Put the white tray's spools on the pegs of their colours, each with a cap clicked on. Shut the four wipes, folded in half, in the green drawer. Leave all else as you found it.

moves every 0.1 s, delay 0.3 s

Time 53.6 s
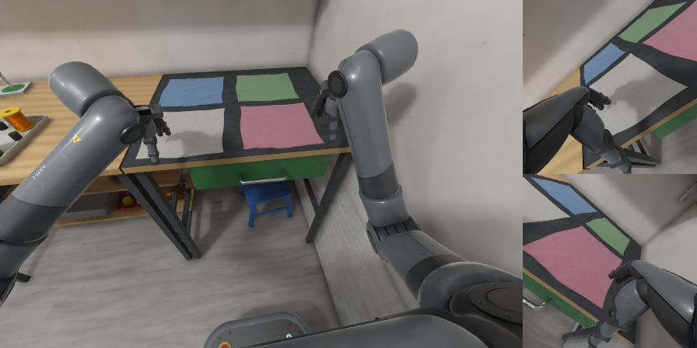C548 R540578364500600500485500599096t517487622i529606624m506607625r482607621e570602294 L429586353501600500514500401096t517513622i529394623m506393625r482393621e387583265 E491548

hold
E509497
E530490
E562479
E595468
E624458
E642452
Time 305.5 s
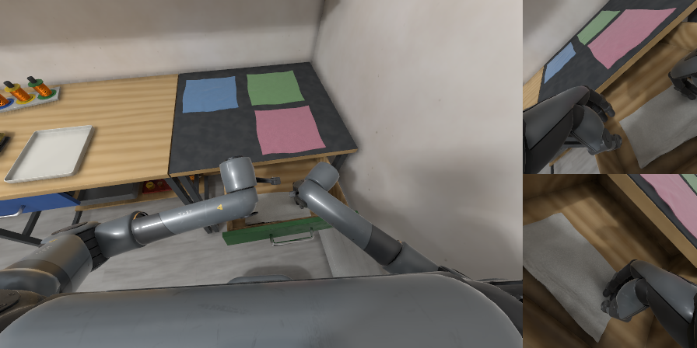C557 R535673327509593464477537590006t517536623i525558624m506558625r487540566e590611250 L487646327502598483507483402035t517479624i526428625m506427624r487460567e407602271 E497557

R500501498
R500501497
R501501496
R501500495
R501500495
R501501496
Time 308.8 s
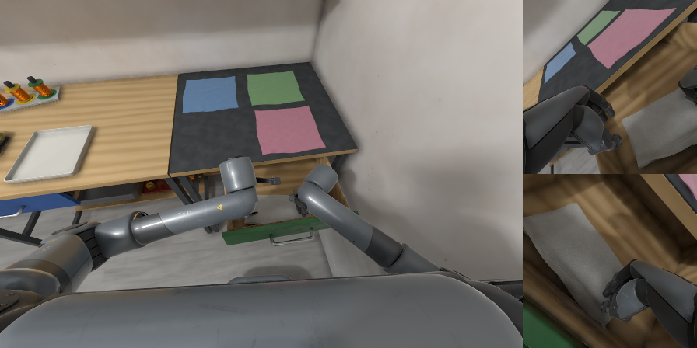C557 R536674319513587453478549585006t517536623i525558625m506558625r487540566e590611249 L487646327502598483507483402035t517479624i526428625m506427624r487460567e407602271 E497557

R503478511506500501500t500496499i500503499m500503499
R503477514508500502500t500496500m500503500
R504476515508500503500t500495500i500504500m500504500
R505476516509500502500t500496500m500504500
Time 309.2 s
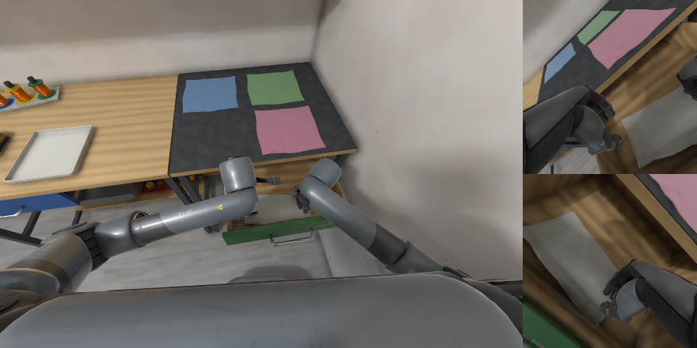C557 R536668321512588455478547586012t517533624i525562625m506562625r487540566e591611249 L487646327502598483507483402035t517479624i526428625m506427624r487460567e407602271 E497557

R505477516509500502500t500494500i500505500m500505500
R504476516509500503500
R504477515509500503500t500495500i500505500m500505500
R504480514508500502500m500503500
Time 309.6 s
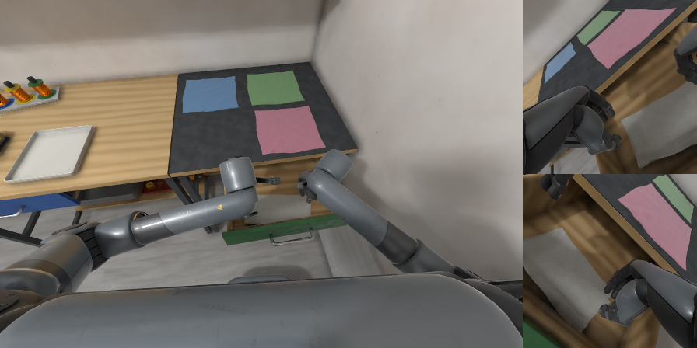C557 R538657328509594468476533591022t517528623i525566624m506566624r487540566e593609249 L487646327502598483507483402035t517479624i526428625m506427624r487460567e407602271 E497557

R504483512506500501500t500497500i500503500m500503500
R503487509505500501500
R501492505503500501500
R500497502
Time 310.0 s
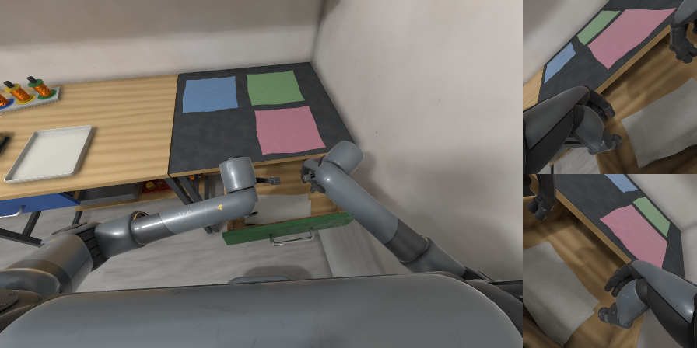C557 R540648335505598479475521595032t517523623i526571625m506571624r487540566e595608249 L487646327502598483507483402035t517479624i526428625m506427624r487460567e407602271 E497557

hold
R500500500
hold
Re497503497
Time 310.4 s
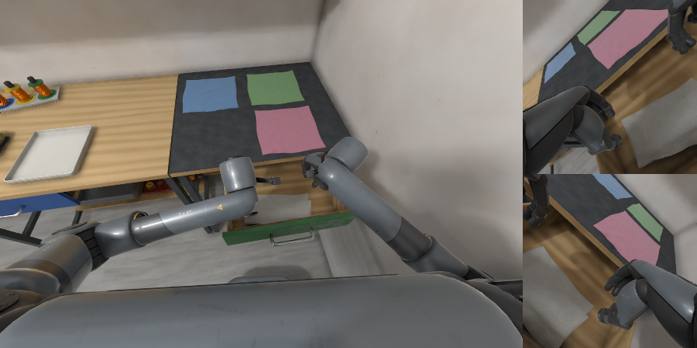C557 R540645337504598483475518595034t517521623i526572624m506572625r487540566e596607249 L487646327502598483507483402035t517479624i526428625m506427624r487460567e407602271 E497557

Re489509494
Re482513491
Re485511492
hold
hold
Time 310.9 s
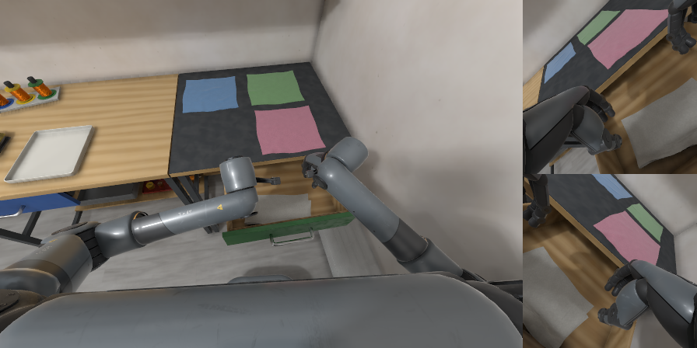C557 R540645337504598483475518595034t517521623i526572624m506572625r487540566e594609248 L487646327502598483507483402035t517479624i526428625m506427624r487460567e407602271 E497557

R501499501501500500500t500499500i500501500m500501500 L500499501
R501494506502500500500 L501493506502500500500t500501500
R502487512504500501500t500498500i500502500m500502500 L503486513505500501500t500502500i500498500m500499500
R504478521507500502500 L505479522507499501500
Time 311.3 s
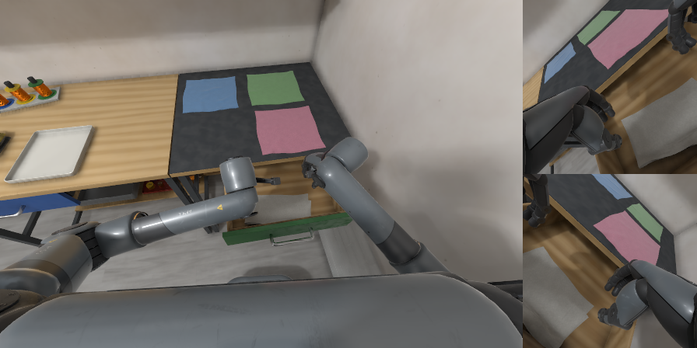C557 R540645337504598483475518595034t517521623i526572624m506572625r487540566e590612246 L487647327502598483507483402035t517479624i526428625m506427624r487460567e407602271 E497557

R506472528509500502500t500498500i500502500 L507474528509499501500t500502500i500498500m500498500
R506473532509499502500i500501500m500501500 L508473532509499501500
R506477534508499502500 L508477535508500501500
R506484538505500502500 L509484539e514489523
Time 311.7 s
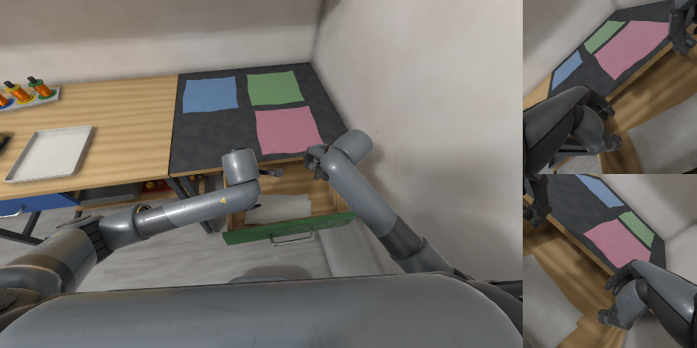C557 R542638344502600491475510596038t517520623i526574625m506574625r487540566e590611249 L489640335501600491508491401038t517480624i526426625m506426624r487460567e409601275 E497557

R506491541502501501500 L510492541502501500500e516488523
R507496543 L510496544e518488522
R507497543 L509497544
R507497543501501500500 L509497543
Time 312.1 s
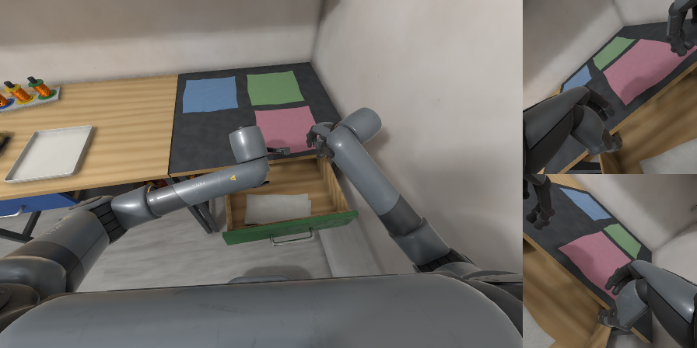C557 R544630360500600500474500597040t517519623i526575625m506575625r487540566e590609259 L493631351500600499508499400039t517481624i526425625m506425624r487460567e414598284 E497557

R507497542 L510498543500501500500
R507498542501501500500 L510498544
R507498543 L509498544
R507499543 L509499544501501500500e527481517
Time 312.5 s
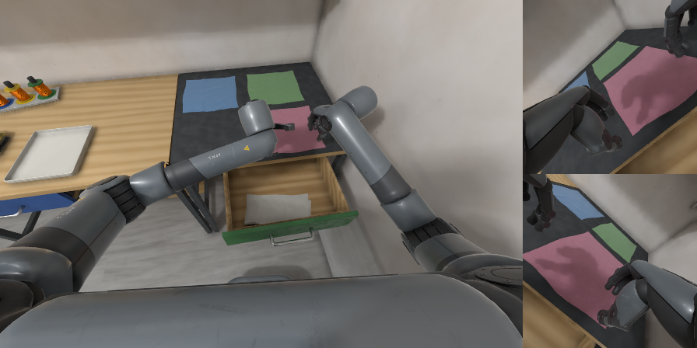C557 R547628378500600500475500597040t517519623i526575625m506575625r487540566e587605273 L497630370499600500508500400039t517481624i526425625m506425624r487460567e423592292 E497557

R506502541501501500500 L509502542e529480515
R503512533 L505512534
R500521525 L501521525
R499523516 L499523516
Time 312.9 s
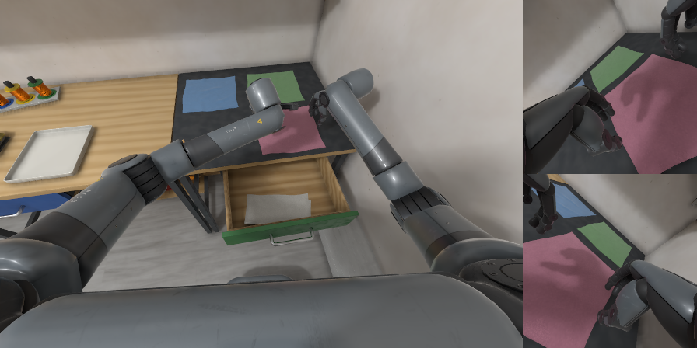C557 R550628397500600500476500597040t517519623i526575625m506575625r487540566e581598287 L501629389499600499507499400040t517481624i526425625m506425624r487460567e435585300 E497557

R498518509 L499518510
R499510504 L499511504
R500503501500500500500
hold
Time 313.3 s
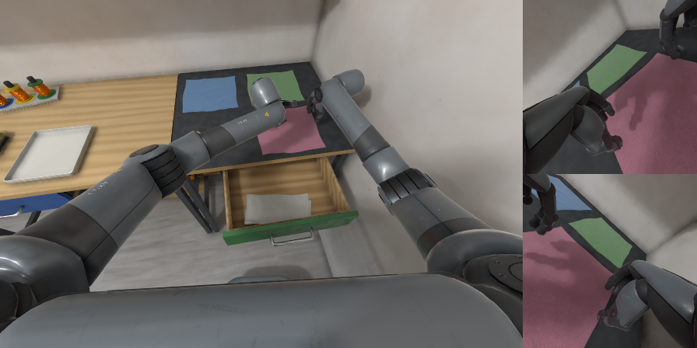C557 R551635407500600500477500597040t517519623i526575625m506575625r487540566e575593295 L501637399499600500507500400040t517481624i526425625m506425624r487460567e446581303 E497557

hold
hold
hold
hold
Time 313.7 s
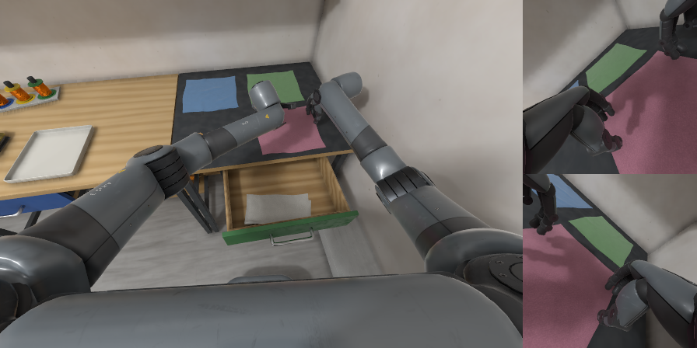C557 R550637407500600500476500597040t517519623i526575625m506575625r487540566e574592296 L501638399499600500507500400040t517481624i526425625m506425624r487460567e448581303 E497557

L500501499
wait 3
R499502500 L499502500
R498505500 L499504499
R498506500 L499505499
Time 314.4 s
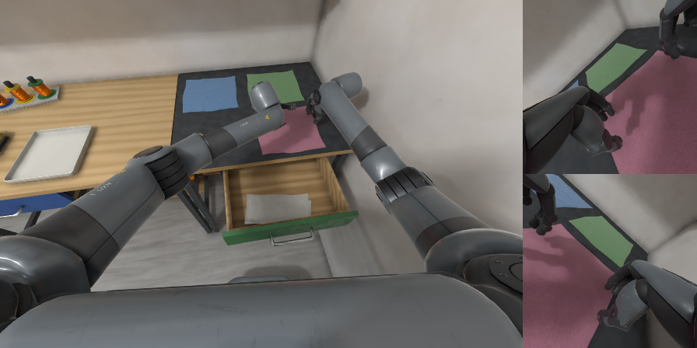C557 R550637407500600500477500597040t517519623i526575625m506575625r487540566e574593296 L501639399499600500507500400040t517481624i526425625m506425624r487460567e448581303 E497557

R499506500 L499505499
R499506500 L498505499
R499506500 L498505498
R499506500 L498505499
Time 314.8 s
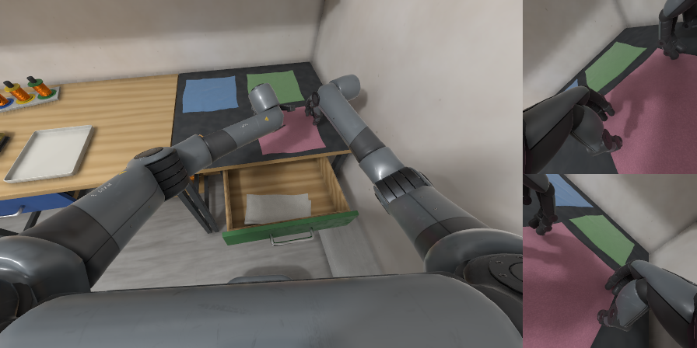C557 R550639407500600500477500597040t517519623i526575625m506575625r487540566e573593296 L501640399499600500507500400040t517481624i526425625m506425624r487460567e448582302 E497557

R498505500 L499505499
R499503500
L500501499
hold
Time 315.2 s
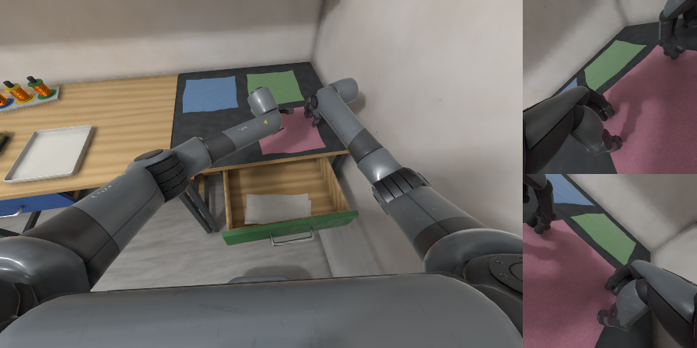C557 R550642408500600500477500597040t517519623i526575625m506575625r487540566e572593296 L500643399499600500507500400040t517481624i526425625m506425624r487460567e448583302 E497557

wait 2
R499501500
L500501500
R500501500 L500502500
R500501500
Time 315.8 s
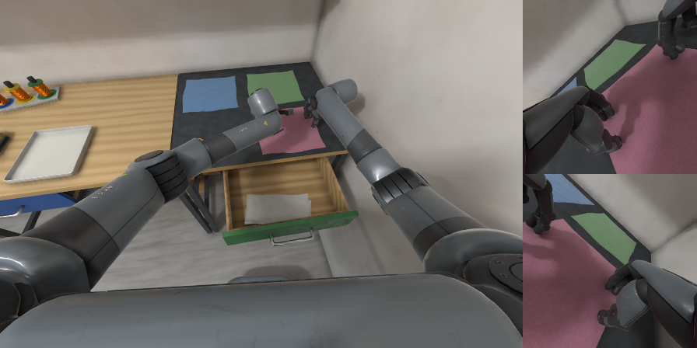C557 R549642408500600500477500597040t517519623i526575625m506575625r487540566e572593296 L500643398499600500507500400040t517481624i526425625m506425624r487460567e448583302 E497557

R500502499 L500501500
R500502499 L500501500
R500503500 L500501500
Rt500502500i500498500m500497500 L500502500t500496500i500503500m500502500
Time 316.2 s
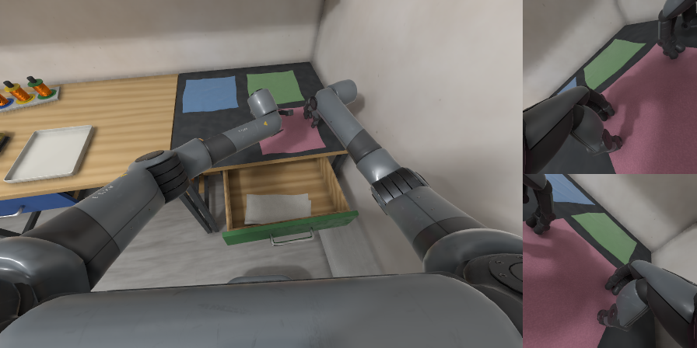C557 R549643408500600500476500597040t517519623i526575625m506575625r487540566e572593296 L500644398499600500507500400040t517481624i526425625m506425624r487460567e448583301 E497557

Rt500505500i500495500m500495500 Lt500494500i500505500m500504500
R500502499 L500502500m500504500
Ri500495500m500495500 Lt500494500i500505500m500504501
R501503500t500504500i500495500m500495500 Lt501494500i500505500m500504501
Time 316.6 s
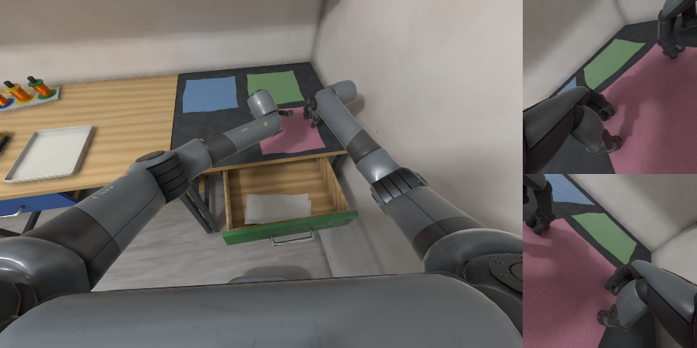C557 R549643408500600500476500597040t517519623i526575624m506575624r487540566e572593297 L500644399499600500507500400039t517481624i526425625m506425624r487460567e448583302 E497557

Rm500495500 Lt501493499i500505500m500505500
Rt500504500i500495500m500495500 Lt501493500i499506500m500506500
Rt500505500i500495500m500495500 Lt500494500i499505500m500506500
Ri500495500m500495500 Lt500495500i499506500m500506500
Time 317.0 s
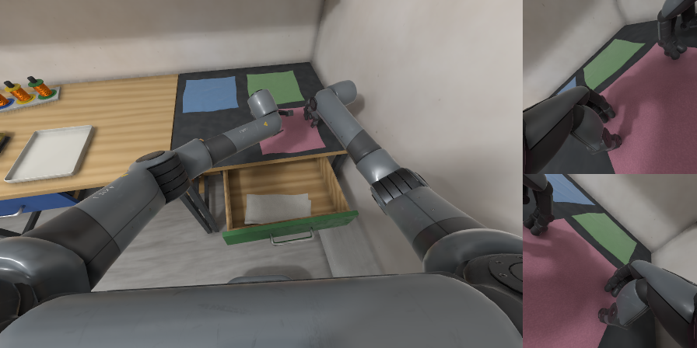C557 R549643408500600501476500597031t517522623i526570625m506570625r487540566e572593297 L500644398499600500507500400031t516478624i525431625m506430625r487460567e448583302 E497557

R500503500t500506500i499494500m500494500 Lt500492499i499506499m500506499
Rt500506500i499494500m500494500 Lt500491499i499506500m500507499
Rt500506500i499494500m500494500 L499502501i499506500m500506500
Rt501507499i499493499m500494499 Lt501492499m500505500
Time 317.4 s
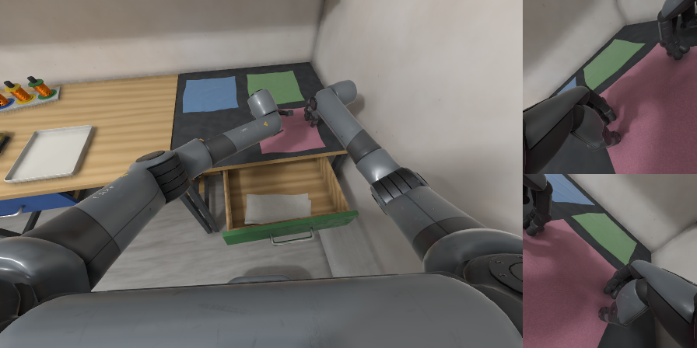C557 R549643408500600500476500597024t516524624i525564625m506565625r487540566e572593297 L500644398499600500507500400020t516474625i525438625m506436625r487460567e448583302 E497557

R501503500t501506499i499493499m500493499 Lt501494500i499507500m500505500
Rt501503499i499494499m500494499 Lt500495500i499507499m500506500
R500502501i500495500m500495500 Lt500495500i499508498m500506500
R500502501i500496500m500495500 Lt500494500m500506500
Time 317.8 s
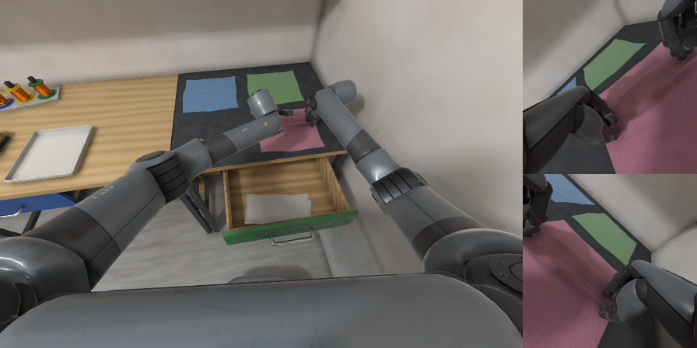C557 R549643408500600500476500597015t516526624i524557625m506559625r487540566e572593297 L500644398499600500507500400006t516466624i524444625m506444625r487460567e448583302 E497557

Ri500496500m500495500 Lt500493499
Rt500503500m500497500 Lt501491499m500502499
Rt501514497i500495498m500495497r500500499 Lt501489497i500504499m500505497
Rt502525492i499489495m500490494r500500497 Lt503478491i499510496m500511494r500500497
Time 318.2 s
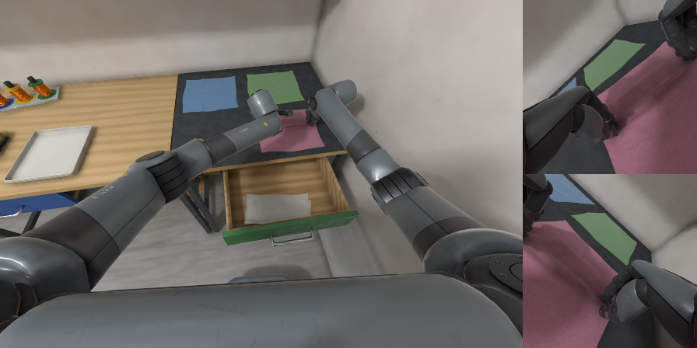C557 R549643408500600500476500597008t517527624i524551625m506552625r487540566e572593297 L500644399499600501507501400000t516463625i524452624m506449626r487460567e448583302 E497557

Rt504532487i499485493m500486491 Lt505468485i499516493m500515492
R500502501m500488493r500500497 L500501501t506467484i499518492m500514492r500500497
Rr500500497 L500501501r500500497
Rt504530487i499484492m500488493 Lr500500497
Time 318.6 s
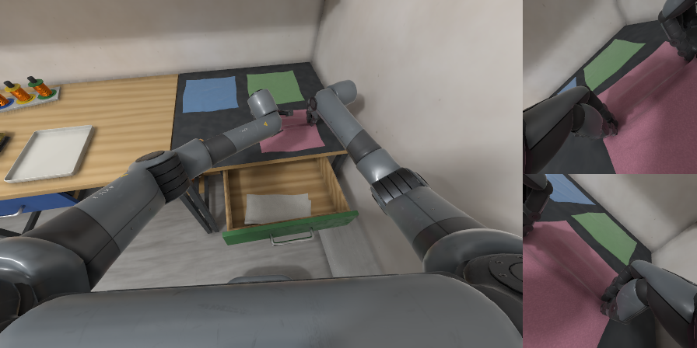C557 R549643408500600500476500597000t517533623i524548624m506548623r487540565e572593297 L500644398499600500507500400000t516459624i524451625m506453624r487460566e448583302 E497557

Ri499483492m500487493r500500497 Lr500500497
Rr500500497 Lr500500497
hold
Rt504531487m500487492r500501498 Lr500499497
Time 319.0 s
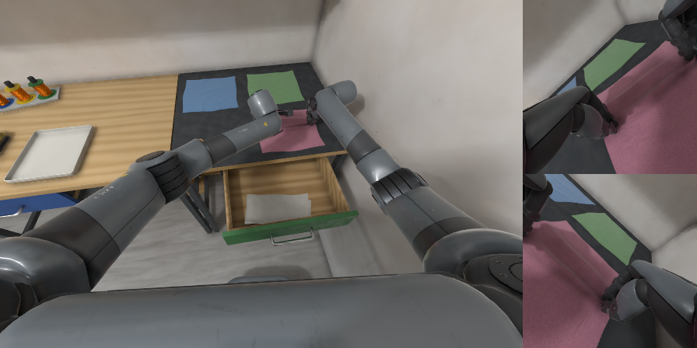C557 R549643408500600500477500597000t516534623i524548624m506547623r487541562e572593297 L500644398499600500507500400000t516458624i524452624m506455623r487460563e448583302 E497557

Rr500501498
L500500501
Rt505532486r500501499 L500498501r500499499
L500496502
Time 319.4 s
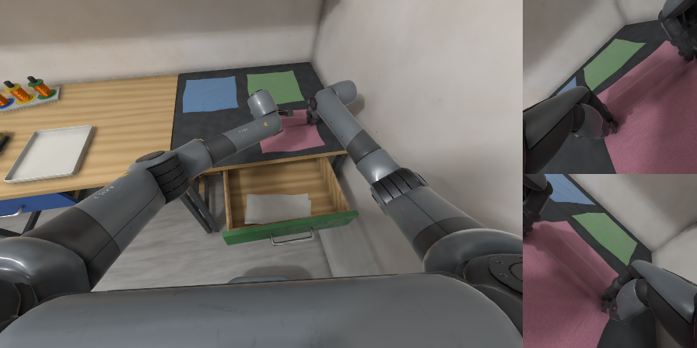C557 R549643408500600500477500597000t516534623i524548624m506546623r487541559e572593296 L500644398499600500507500400000t516458624i524452624m506455623r487460559e448583302 E497557

Rr500501499 L500495502r500499499
L500496501t505472486i499514494m500508494r500499500
Lt502491495i500498500m500493500r500501503
Lt501517500i502478502m500471504r500501505
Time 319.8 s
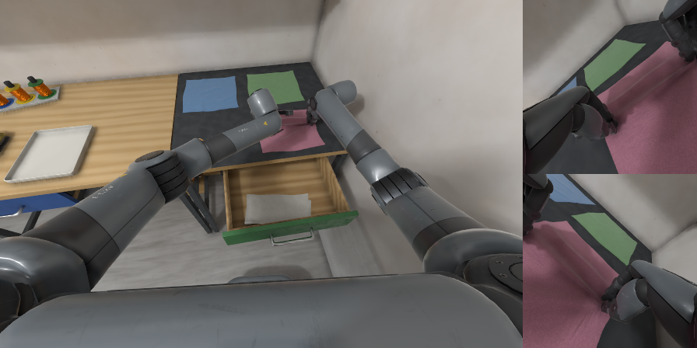C557 R549643408500600500477500597000t516534623i524548624m506546623r487542557e572593296 L500643399499600500507500400000t516458624i524452624m506455623r487458557e448583302 E497557

L500500501t501523501i503470500m500468502r500503507
Lt501527501r500501507
Lt500518500m500487498
Lm500495499
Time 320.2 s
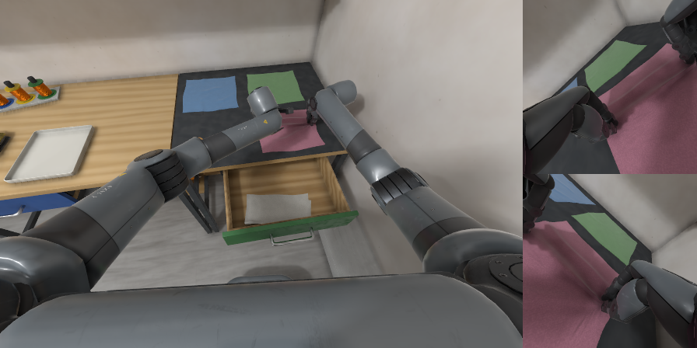C557 R549643408500600500477500597000t516534623i524548624m506546624r486543556e572593296 L500642399499600500507500400000t516459623i524447626m506447624r487459559e448583302 E497557

Li500498500
hold
hold
hold
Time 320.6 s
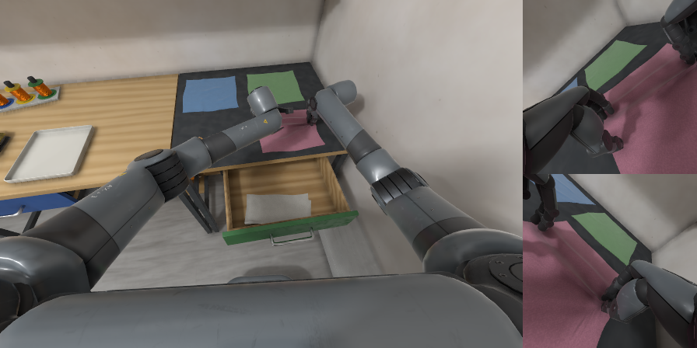C557 R549643408500600500477500597000t516534623i524548624m506546624r486543556e572593296 L500642399499600500507500400048t517485624i526421625m506420624r487460566e448583302 E497557

hold
L500502502
L500503503
L500503503
L499503504
L499503504
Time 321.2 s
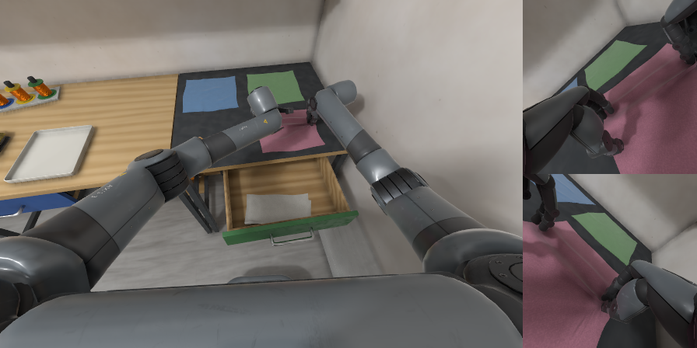C557 R549643408500600500477500597000t516534623i524548624m506546624r486543556e572593296 L500642399499600500507500400050t517487624i527420625m506420624r487460566e448583302 E497557

L500503504
L500502502
hold
hold
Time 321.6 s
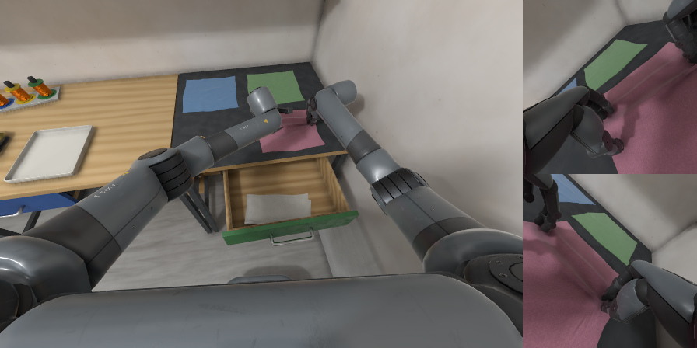C557 R549643408500600500477500597000t516534623i524548624m506546624r486543556e572593296 L500644400499600500507500400050t517487624i527420625m506420624r487460566e450582302 E497557

hold
L500502501
L500503501
L501503500
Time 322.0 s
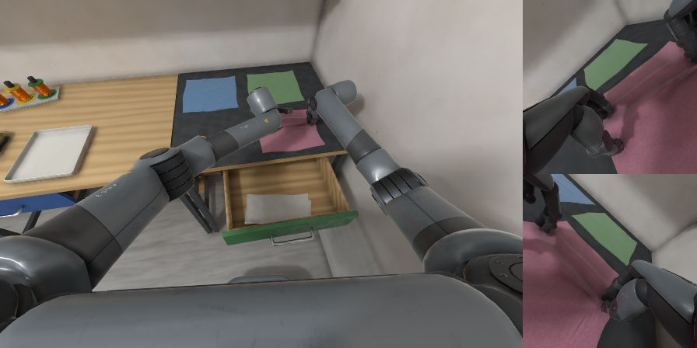C557 R549643408500600500477500597000t516534623i524548624m506546624r486543556e572593296 L499644401499600500507500400050t517487624i527420625m506420624r487460566e451582302 E497557

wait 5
L500502500
hold
hold
Lt500494500i500505500m500505500
L500503500
Li500505500
